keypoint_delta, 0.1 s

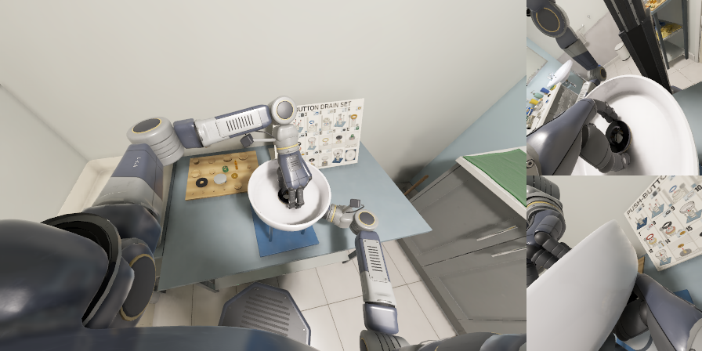R 78 526 286, -97 14 -20, -21 0 98, 13, tips 16 28 124, 16 67 125, 7 46 63, -10 43 56, -22 42 51. L 71 453 286, 0 100 0, -38 0 93, 64, tips 15 -7 124, 24 -86 125, 7 -87 125, -10 -42 58, -22 -41 52. Base. Head 13 52. Camera 664, 0 79 62, 100 0 0

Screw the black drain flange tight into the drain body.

R498499500498501513504501487t506537483i505466485m500499501r500500500l500500500 L499502499464499481534500521t500502500i500498500m499499500r500501505l500501503 B500500500
